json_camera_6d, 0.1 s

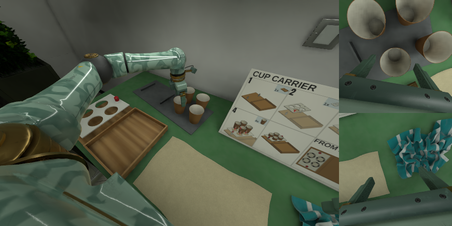R 391 226 216, 0 70 72, 83 41 -39, 110. L 59 -79 613, 15 66 73, 23 70 -68, 94. Base. Head 34 46. Camera 488, 0 -70 -72
{"right": {"position": [0.391, 0.226, 0.216], "rotation": [0.565, -0.592, 0.575, 0.825, 0.405, -0.393], "gripper": 0.110}, "left": {"position": [0.059, -0.079, 0.613], "rotation": [0.961, -0.272, 0.051, 0.233, 0.697, -0.678], "gripper": 0.094}, "base": [0.000, 0.000, 0.000], "head": [0.600, 0.801]}

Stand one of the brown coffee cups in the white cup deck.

{"right": {"position": [0.391, 0.226, 0.216], "rotation": [0.564, -0.593, 0.575, 0.826, 0.405, -0.393], "gripper": 0.110}, "left": {"position": [0.059, -0.063, 0.631], "rotation": [0.961, -0.272, 0.050, 0.233, 0.698, -0.677], "gripper": 0.087}, "base": [0.000, 0.000, 0.000], "head": [0.600, 0.801]}
